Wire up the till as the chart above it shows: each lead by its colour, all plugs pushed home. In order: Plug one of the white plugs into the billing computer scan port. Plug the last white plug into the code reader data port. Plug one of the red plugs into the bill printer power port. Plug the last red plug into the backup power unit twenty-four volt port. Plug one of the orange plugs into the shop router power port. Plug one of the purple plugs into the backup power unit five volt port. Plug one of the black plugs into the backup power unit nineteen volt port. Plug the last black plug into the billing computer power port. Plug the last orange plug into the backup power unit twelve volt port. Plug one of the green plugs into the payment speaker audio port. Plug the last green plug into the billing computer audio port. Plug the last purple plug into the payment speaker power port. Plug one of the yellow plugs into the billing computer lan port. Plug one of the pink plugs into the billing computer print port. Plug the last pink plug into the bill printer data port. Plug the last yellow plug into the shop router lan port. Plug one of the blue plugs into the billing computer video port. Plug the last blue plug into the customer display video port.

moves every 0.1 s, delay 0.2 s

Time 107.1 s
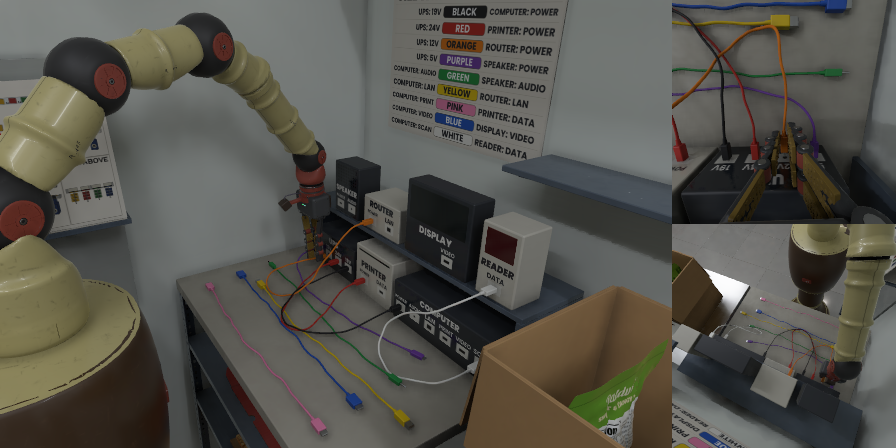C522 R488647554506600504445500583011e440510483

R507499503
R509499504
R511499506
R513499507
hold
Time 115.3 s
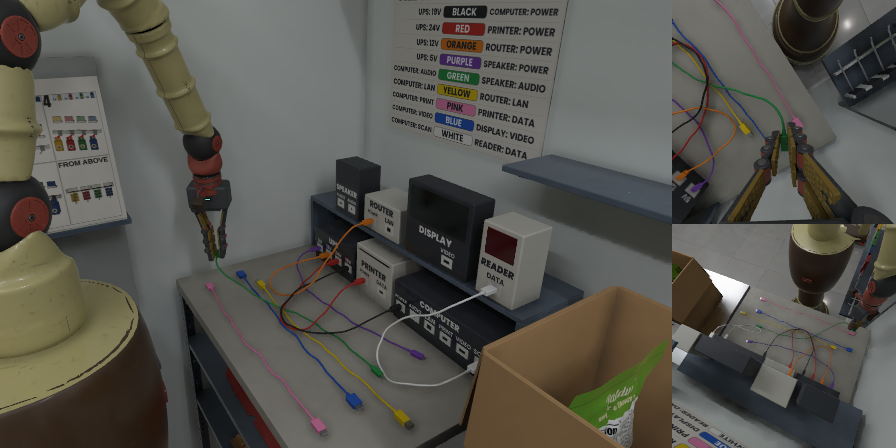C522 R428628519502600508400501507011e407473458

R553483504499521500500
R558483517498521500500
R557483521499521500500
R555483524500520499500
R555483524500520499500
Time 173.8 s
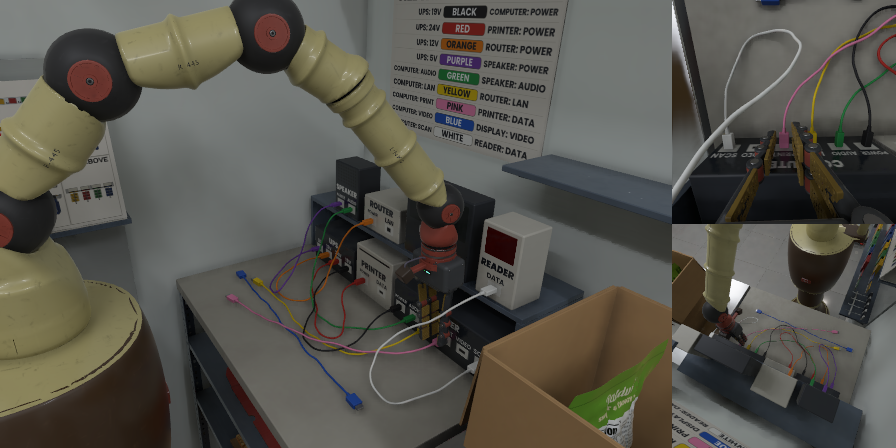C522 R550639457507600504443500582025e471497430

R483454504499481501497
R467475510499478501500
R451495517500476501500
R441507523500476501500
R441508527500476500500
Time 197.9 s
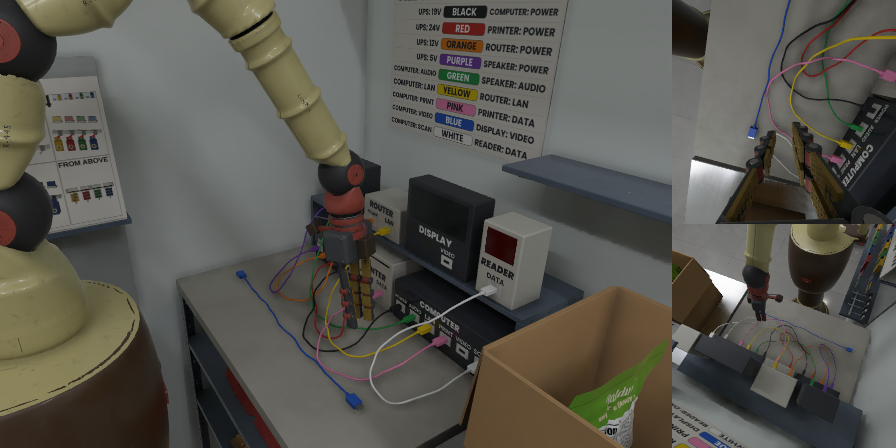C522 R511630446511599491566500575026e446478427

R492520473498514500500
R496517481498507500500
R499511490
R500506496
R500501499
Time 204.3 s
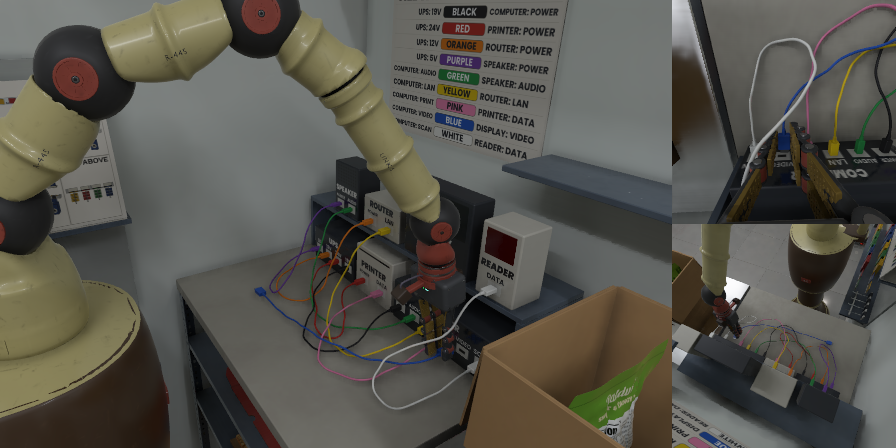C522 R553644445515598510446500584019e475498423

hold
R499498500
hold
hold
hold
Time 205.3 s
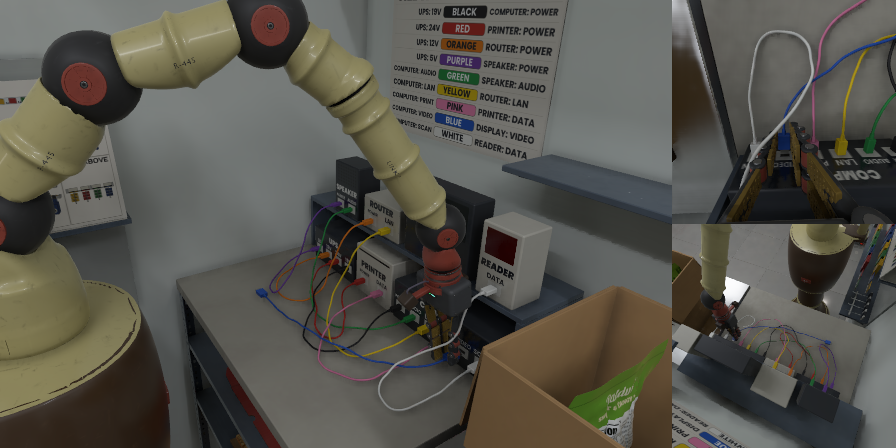C522 R554646446515598510446500584019e475499423

hold
hold
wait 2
R500499500500499500500
R502499500500498500500
R503498501
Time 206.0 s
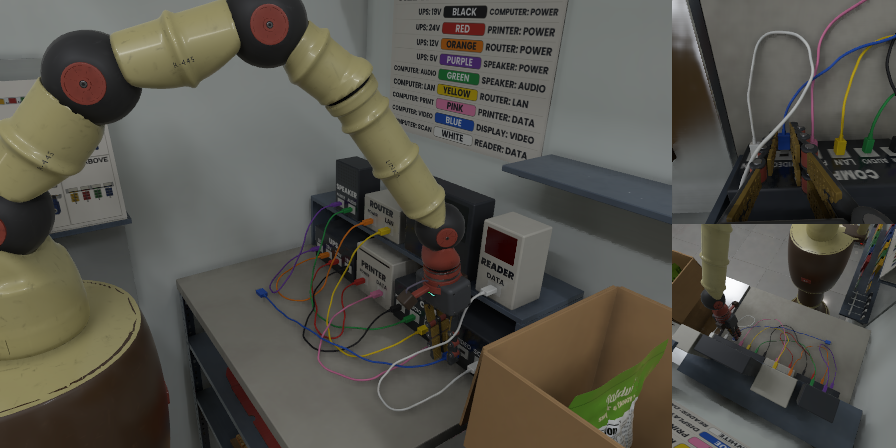C522 R554645446515598510446500584019e475499423

R503498502
R502498503
R503498504
R505498505
R508498505
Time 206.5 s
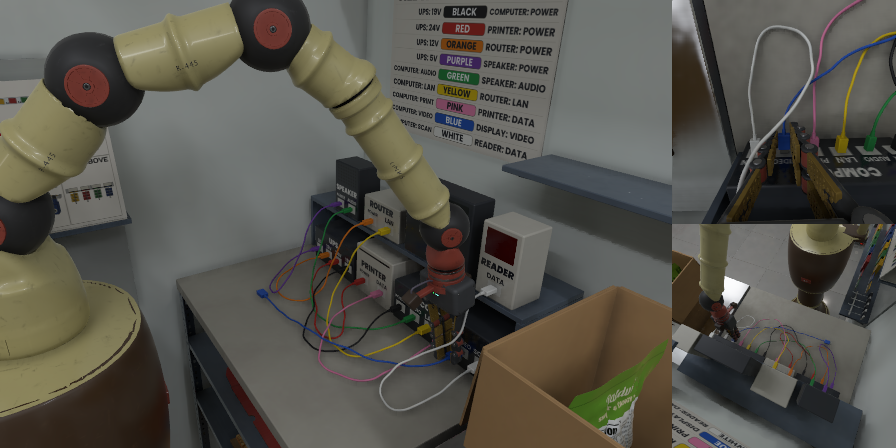C522 R556646447515598510445500583019e476500424

R510498507
R511498508
R510498507
R507498505
R502498502
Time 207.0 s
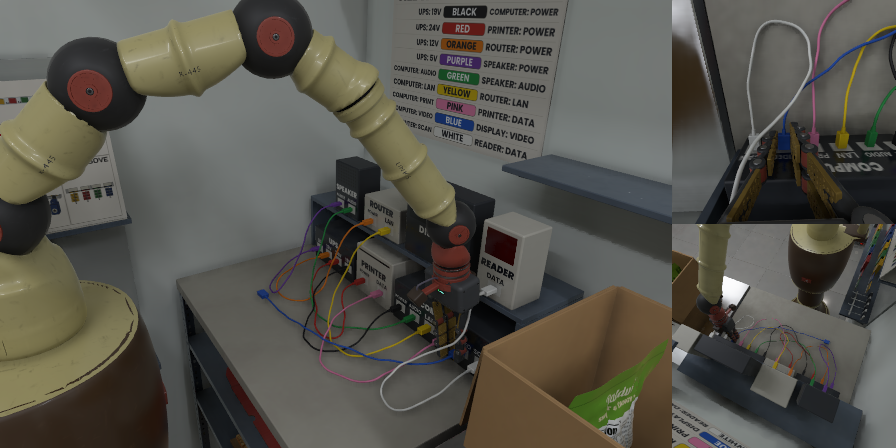C522 R558646448513599509445500583019e478503425

R498498499
hold
hold
hold
R499497500501500499510
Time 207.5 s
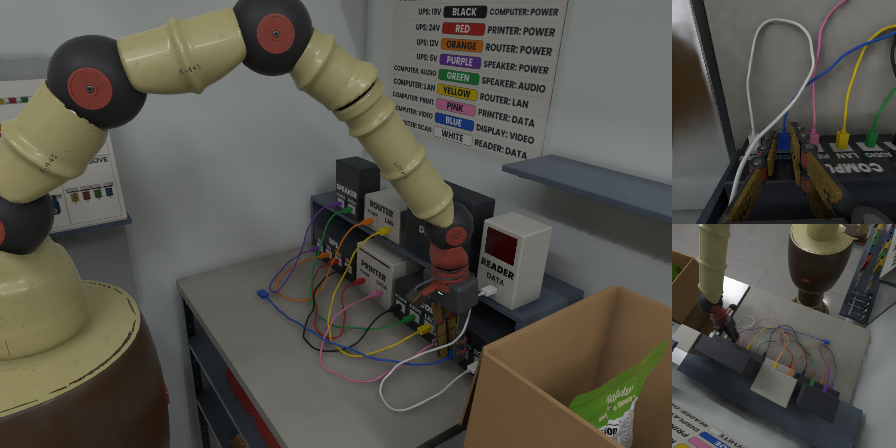C522 R558646448515598510445500583019e477501424

R499497500500500499509
hold
hold
hold
hold
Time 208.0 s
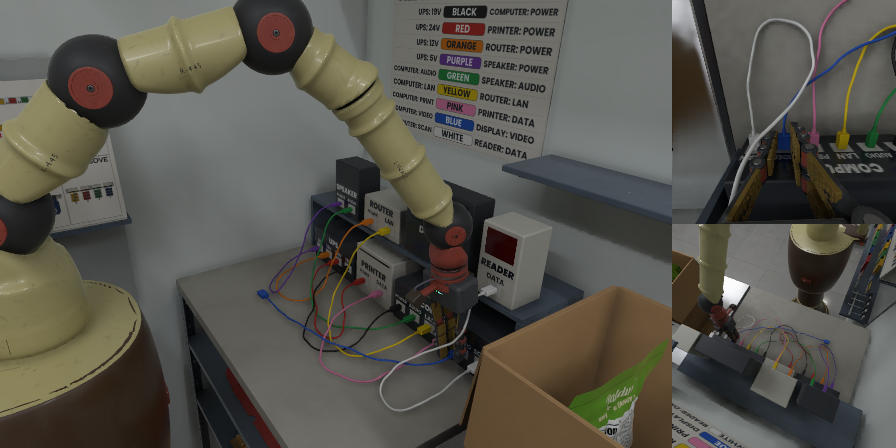C522 R558645448515598509445501583022e477501424

R498499500
hold
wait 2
R493489499500499500500
R487480501500497500500
R478477514500492500500
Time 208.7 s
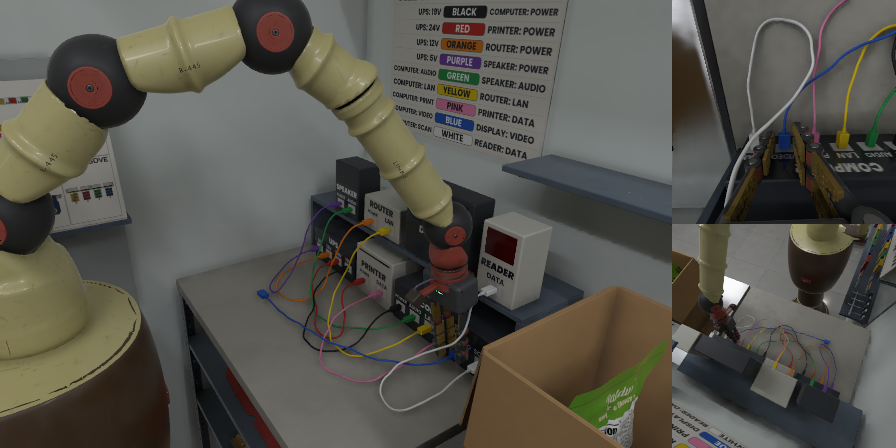C522 R558645448515598509445501583028e477501424

R467483529500486501497
R458488539499481502500
R453489540499478502500
R446490530499477501500
R440490517499477501500
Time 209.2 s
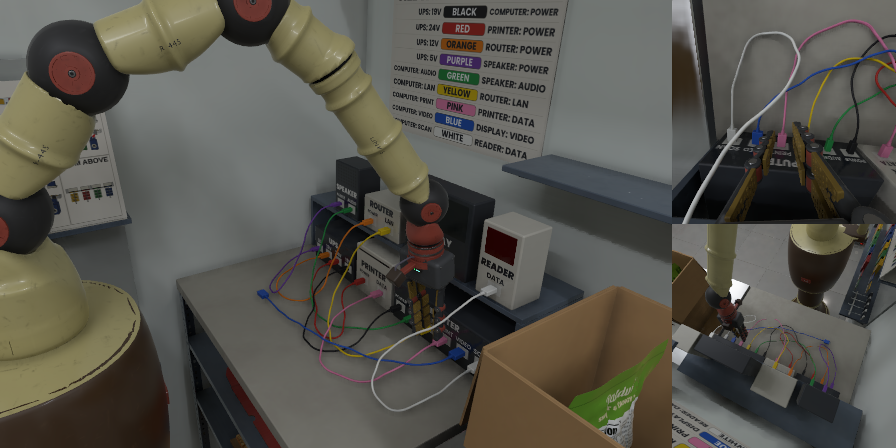C522 R542637460512599512427501569026e466490430

R435491504499477502500
R435492497499477502500
R435495497499476502500
R436497504499476501500
R438500515498477501500
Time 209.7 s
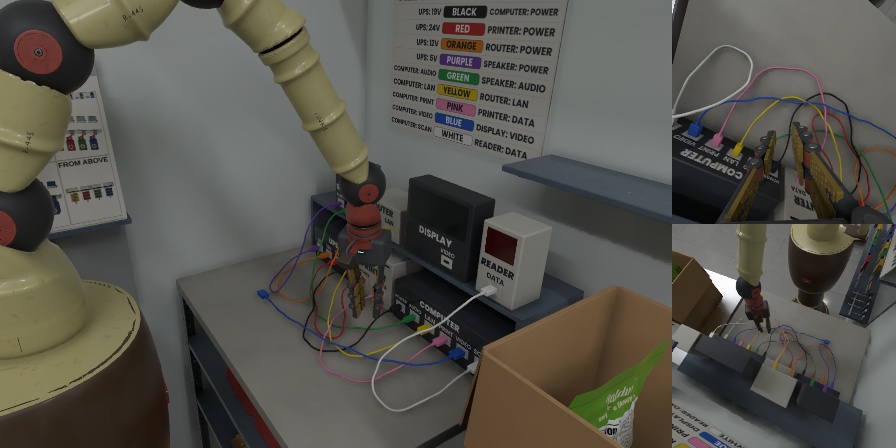C522 R510633466506599513405501533025e450478432

R442501526498477502500
R447502535498477502500
R451504541499477501500
R455505546499477501500
R460506550499477501500
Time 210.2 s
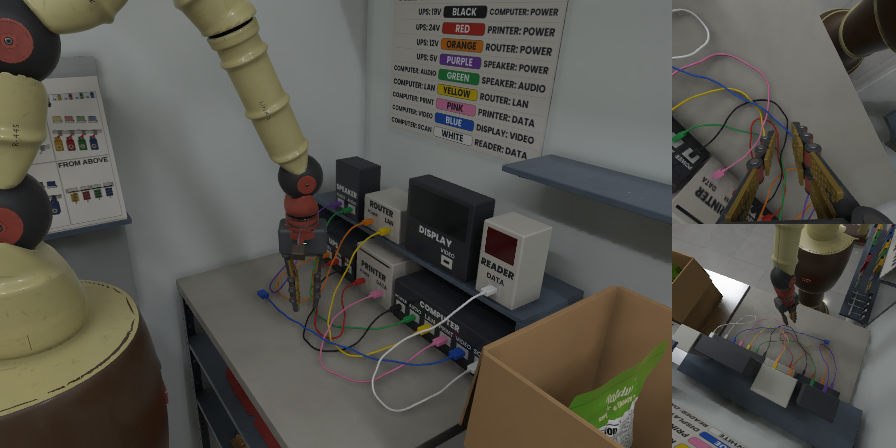C522 R480634478500599510400501491025e437475442

R466507552499478500500
R472508552500479500500
R479507548500482501500
R485507540500487501500
R490508529501492500500
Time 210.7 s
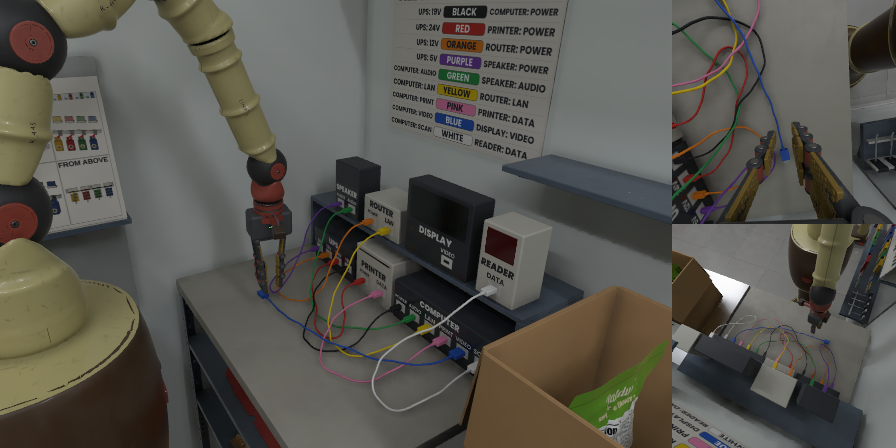C522 R462638503497600506410501456025e430479456

R492509518501496500500
R495507509
R498504503
R500501500
hold
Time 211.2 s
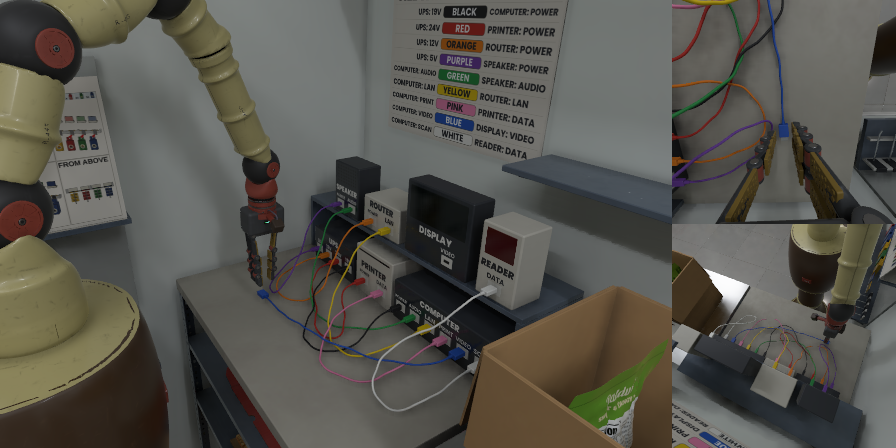C522 R456643517496600505418500443025e428485466

hold
hold
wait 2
R501499498
hold
hold
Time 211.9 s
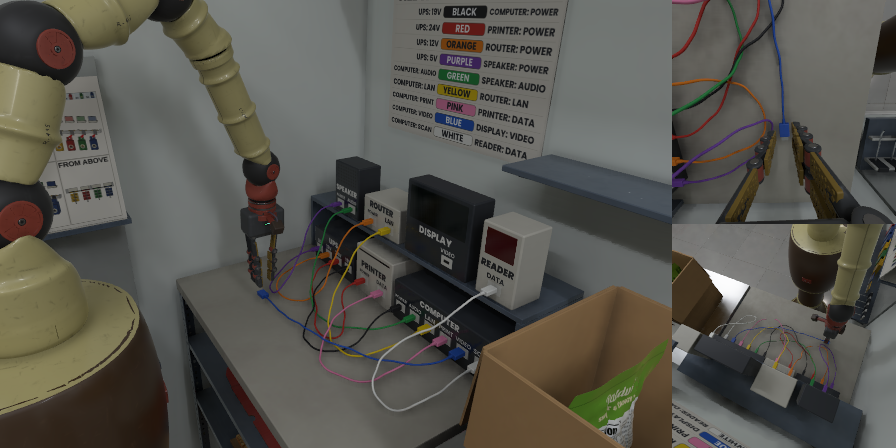C522 R457644517496600506417500444025e429486466

R500498498
hold
R499501498500499500500
R499509498
R500516497
R500518497501499500500
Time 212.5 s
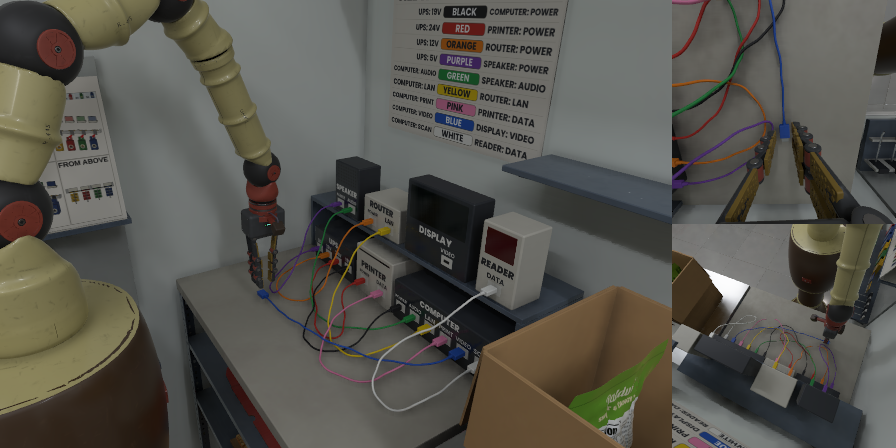C522 R457645517496600505418500443025e429487467

R500516498
R500512498
R499509498
R499506498500500500500
R500502499
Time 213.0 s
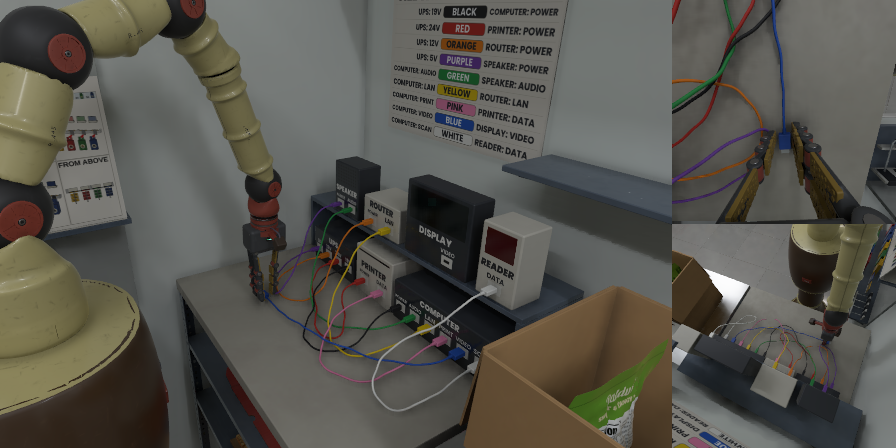C522 R457654517496600506418500442025e432493470

R500500499
hold
R500500499500500500484
hold
hold
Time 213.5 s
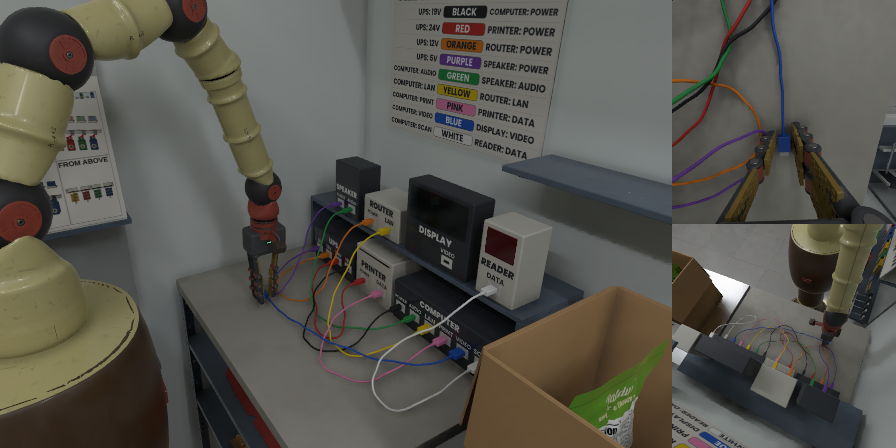C522 R457655517496600505418499442025e432494471

hold
hold
hold
hold
hold
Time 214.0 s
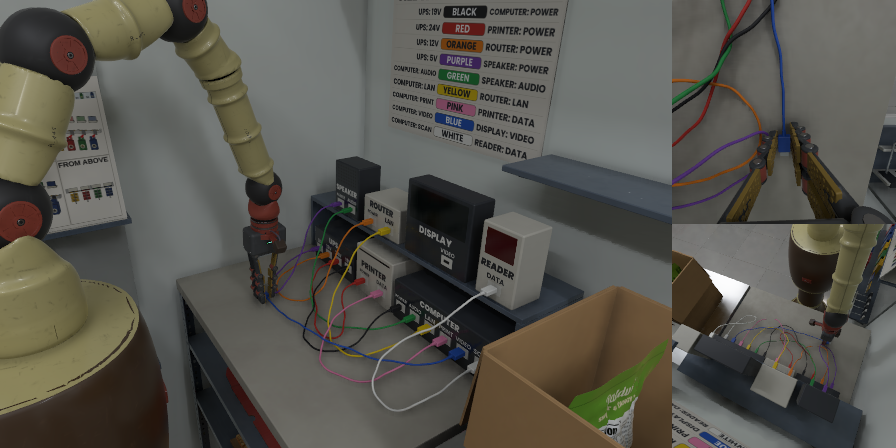C522 R457655517495600505418499442019e432494471

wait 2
R500490495501501500500
R502480489501503500500
R506472474500509500500
R510472459499516500500
R515473449500520500500
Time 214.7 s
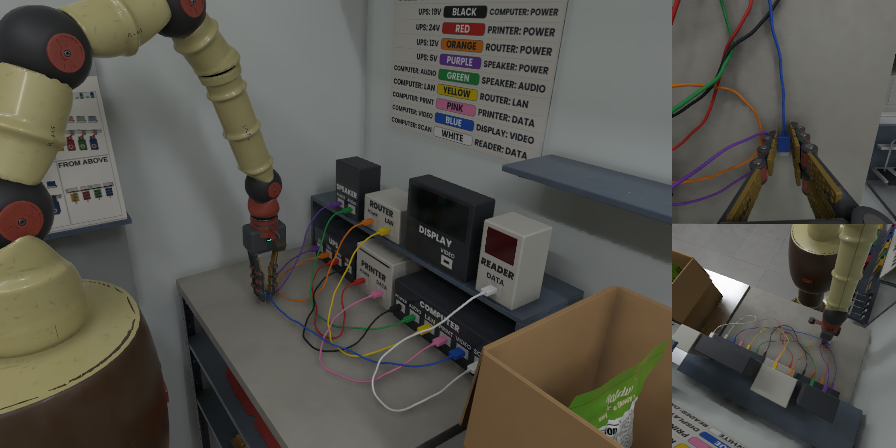C522 R458650514496600507416500445019e432488465

R520474446500522500500
R525475446499523500500
R529476448498523500500
R533476451498523500500
R536476453499523500500
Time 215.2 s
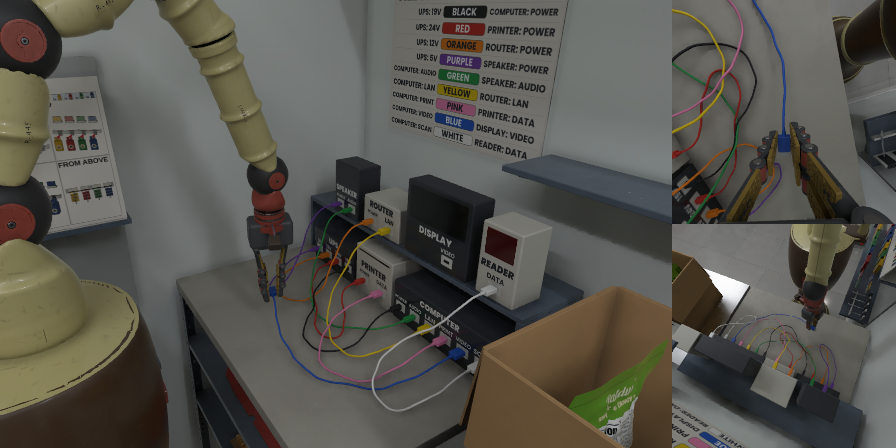C522 R468637487498600508402500480019e433475445

R539476455499523500500
R543476459499523500500
R548476465498523500500
R553476472498523500500
R556476480499524500500
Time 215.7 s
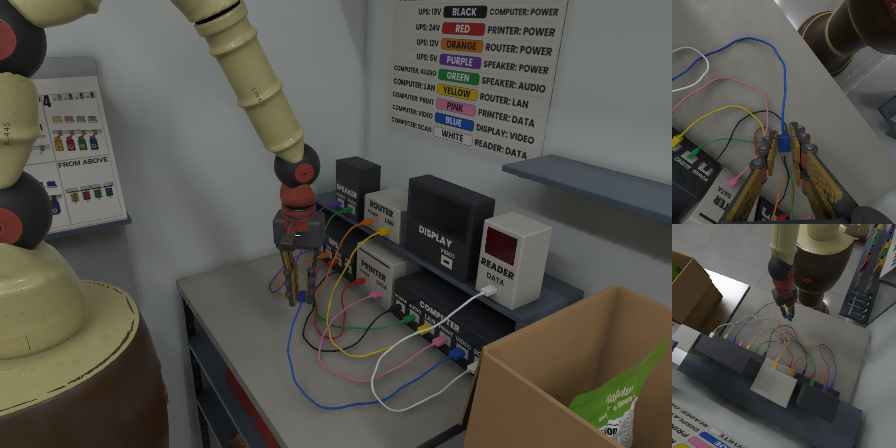C522 R488625465501600508402499521019e437469429

R558477487499524500500
R560479495499523499500
R560482502499522499500
R555486511500522499500
R550489518500520499500
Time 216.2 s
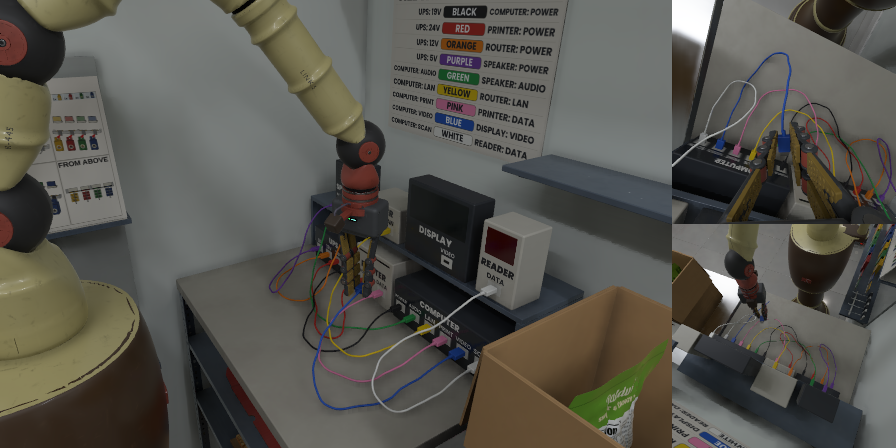C522 R518614458503600506420499560019e448472426

R541493520500517499500
R532495519500513499500
R524497516500508499500
R519496514501505499500
R513497509501503499500
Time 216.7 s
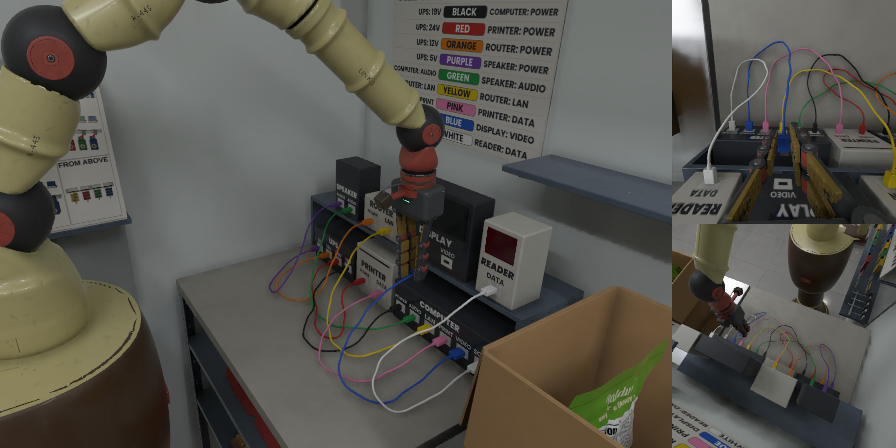C522 R542610467504600504442499582019e459481432

R508498505
R505499503
R504498503
R503498502
hold
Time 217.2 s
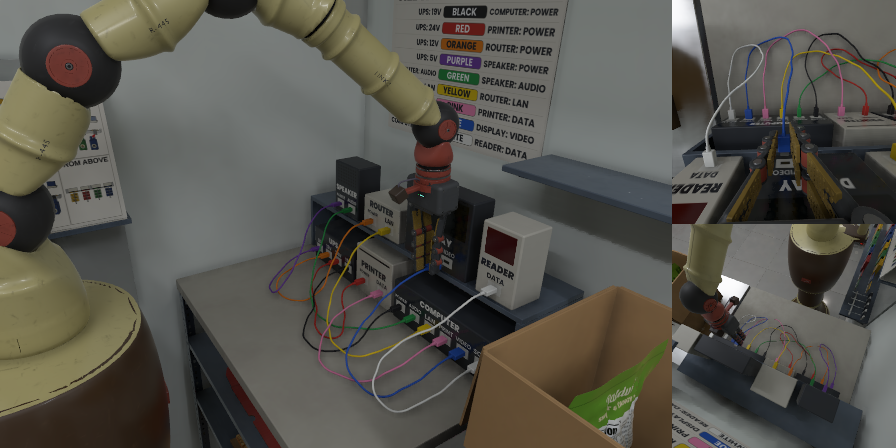C522 R548610471505600505445499584019e462484433

hold
hold
hold
hold
hold
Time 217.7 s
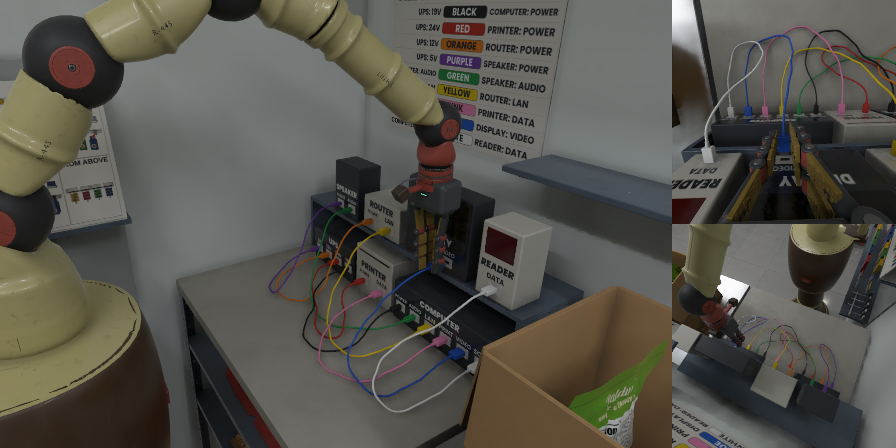C522 R548610471505600505445499583019e462485433

R498499500
hold
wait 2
R500498500
R502497502499501499500
R503497502
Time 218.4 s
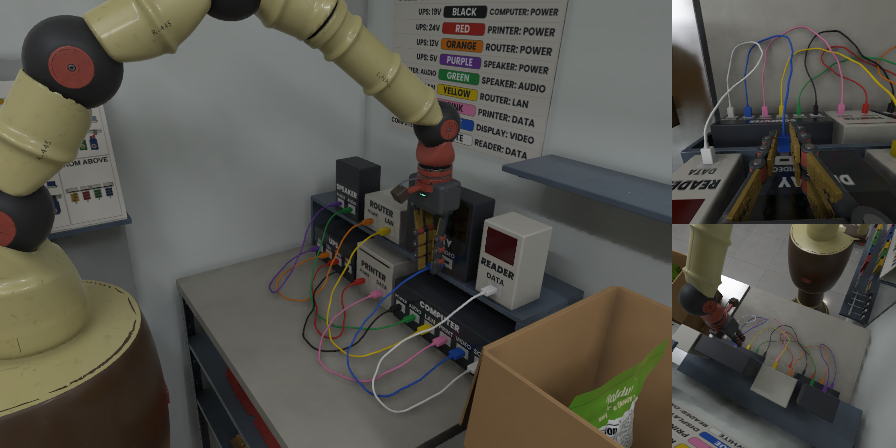C522 R548610471505600505445499583019e462485434

R503498502
R503498502
R504498503
R506498504
R508498505
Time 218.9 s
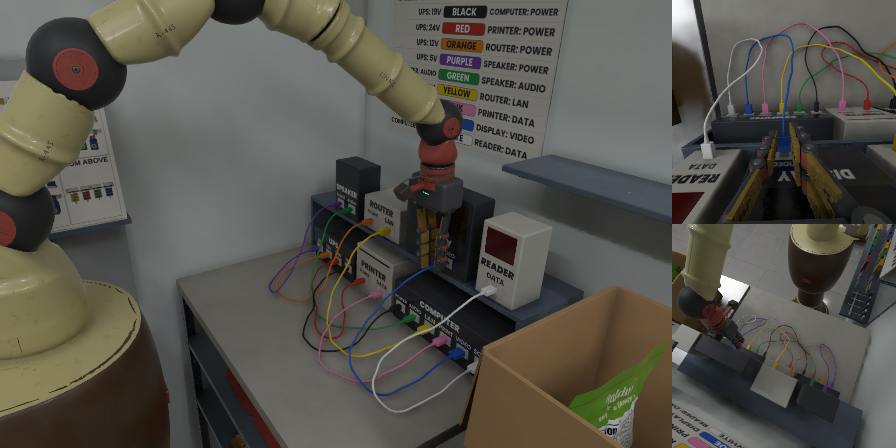C522 R550610473505600504446500584019e463486435

R510498506
R511498507
R509498506
hold
R502498502
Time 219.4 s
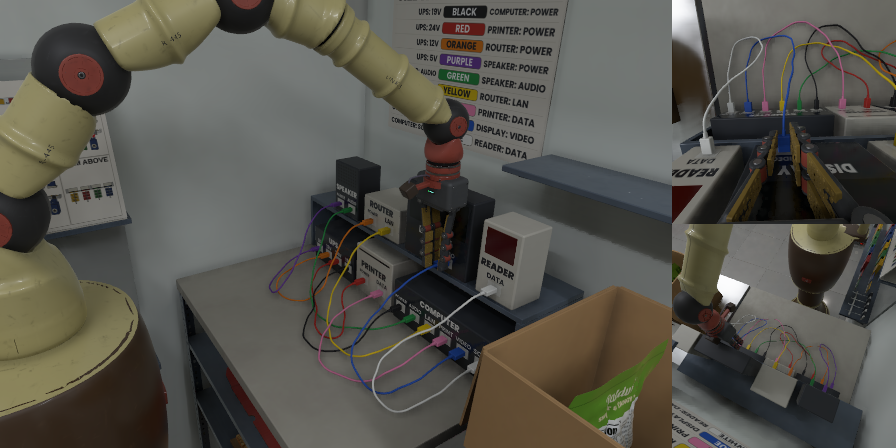C522 R552610474504600503446500584019e466490436

R498498499
R497498499
Re504496501
Re506499502
hold
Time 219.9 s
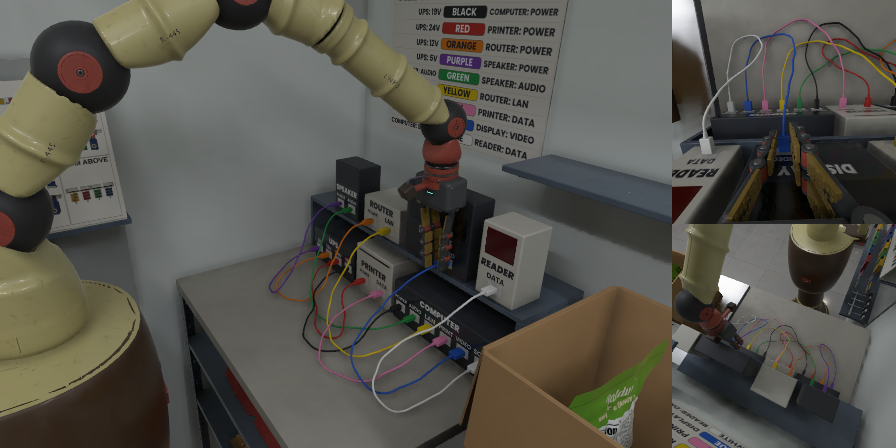C522 R552610474506600503446500584019e464487436

hold
R498497500500500500510
R498497500500500500509
hold
hold
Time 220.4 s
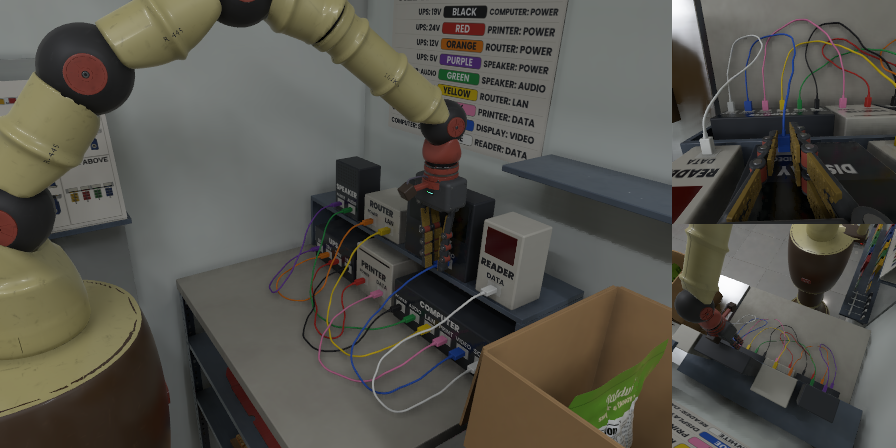C522 R552610474505600503446500584019e464487436

R499499499
hold
hold
hold
hold
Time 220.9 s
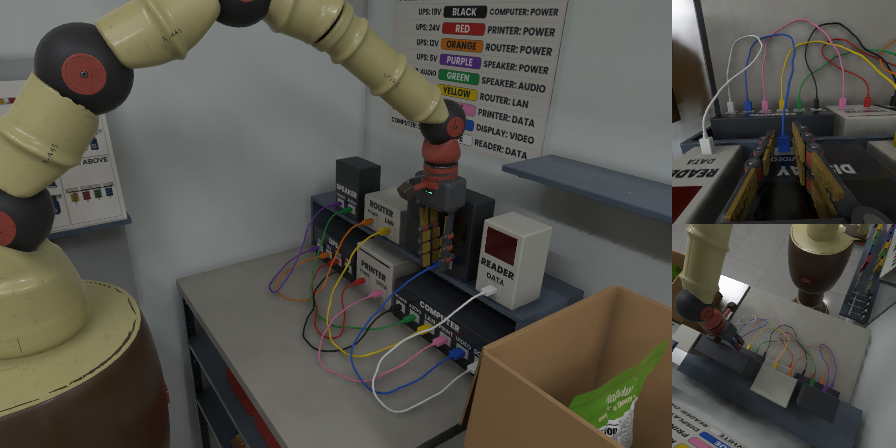C522 R552610474506600503446500584028e464487436

R494488496
R488477493500500500540
R479466487500500500540
R469462482500500500540
R463459479500500500540
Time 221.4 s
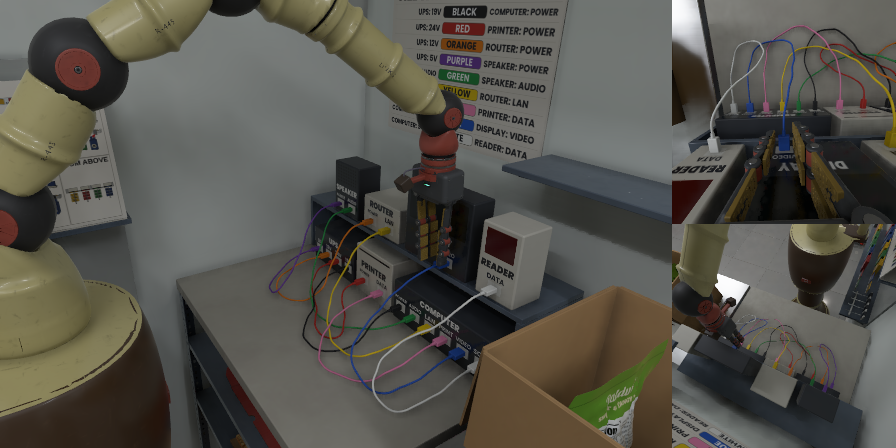C522 R547602471506600504446500584028e459480433

R459458477500500500540
R458458478500501501540
R458458479500501501538
R458458480
R459460480
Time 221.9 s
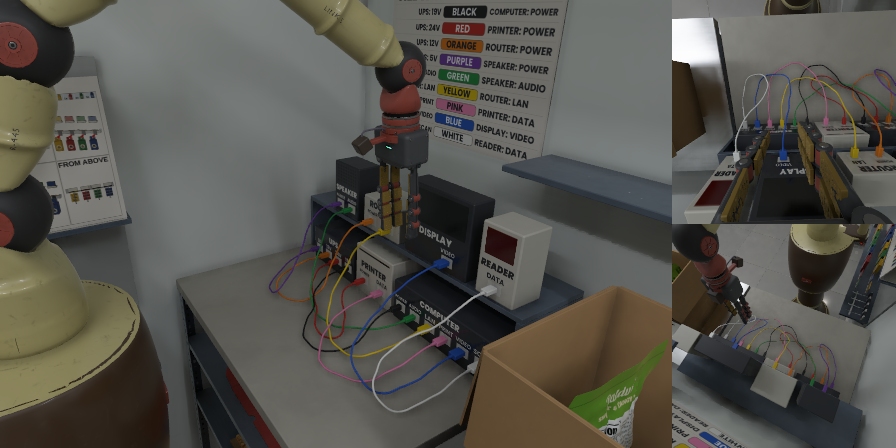C522 R529583461507600504446500584049e441465424

R464465482
R471472485
R482483491
R492494496
R498502499
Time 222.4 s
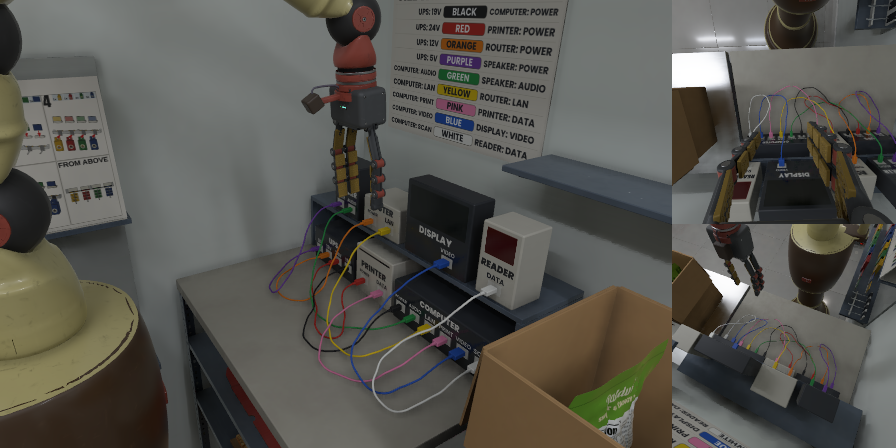C522 R510565452507600504446500584074e417452414

R500503500
R500501499
hold
R498498498500501500500
hold
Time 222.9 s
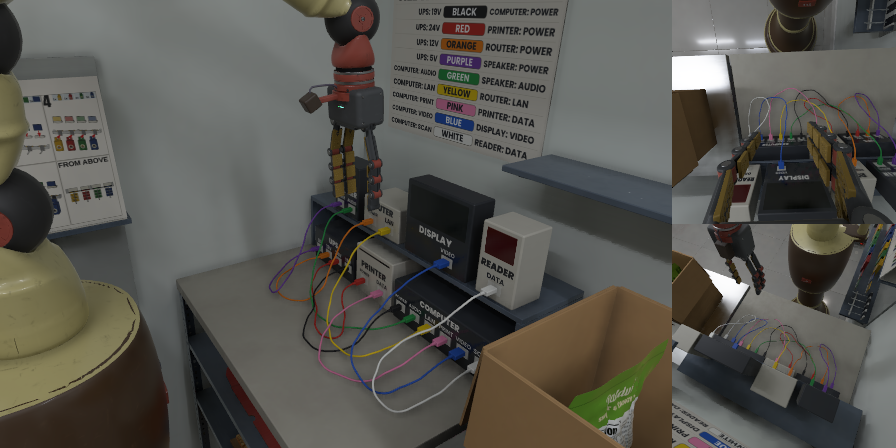C522 R510567452506600504446500584074e417453414

hold
hold
Re505498503
hold
hold
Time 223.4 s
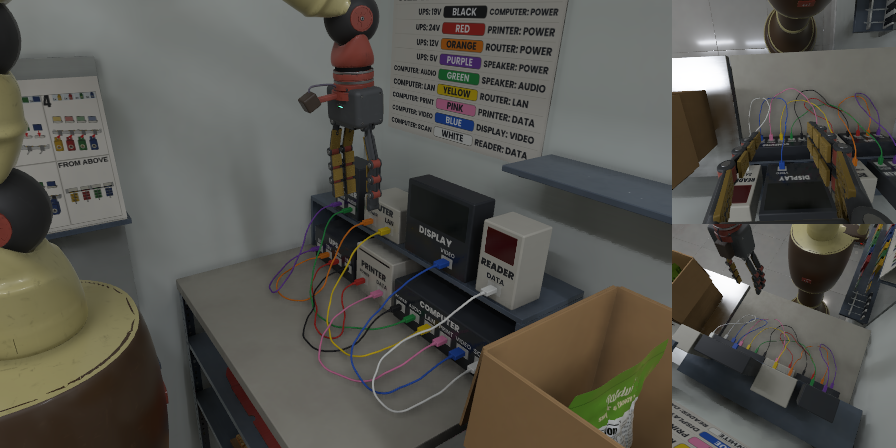C522 R510567452506600504447500585074e417452415

hold
hold
hold
hold
hold
